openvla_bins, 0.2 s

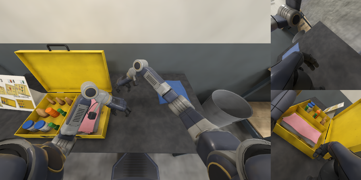R -84 7 655, 0 64 77, -100 0 0, 50, tips 15 14 124, 24 79 125, 6 79 125, -10 41 66, -21 39 59. L -85 145 540, 0 64 77, -100 0 0, 50, tips 15 -14 124, 24 -79 125, 6 -79 125, -10 -40 66, -21 -39 60. Base. Head 0 50. Camera 700, 0 -64 -77

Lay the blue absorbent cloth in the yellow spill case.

128 128 128 128 128 128 132 128 128 128 128 128 128 128 128 128 128 128 128 128 128 128 128 128 128 128 128 128 132 128 128 128 128 128 128 128 128 128 128 128 128 128 128 128 129 115 128 128 128
